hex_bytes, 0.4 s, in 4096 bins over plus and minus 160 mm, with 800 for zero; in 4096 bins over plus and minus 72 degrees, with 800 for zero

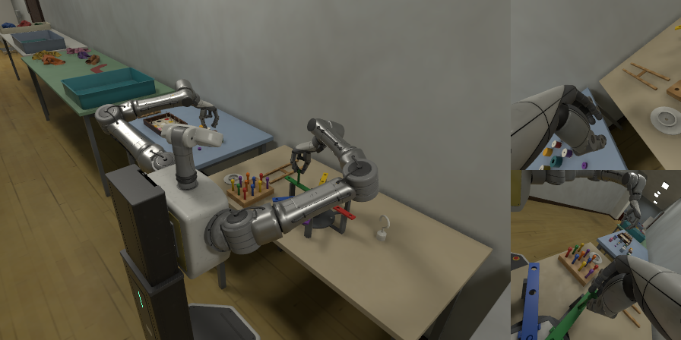R 183 767 1255, -4 100 0, -82 -4 57, 11, tips 16 38 135, 25 66 136, 6 63 136, -11 44 69. L -235 704 1581, 0 100 0, -79 0 -61, 28, tips 15 -28 134, 26 -73 136, 7 -73 135, -11 -43 71. Base. Camera 952, 0 52 85, 100 1 0

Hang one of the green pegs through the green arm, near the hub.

7FB7EB9D07FB7FC800FFF800800800800800800800800800800800800800800800800800800B98800800800800800800800800800800800800800800800
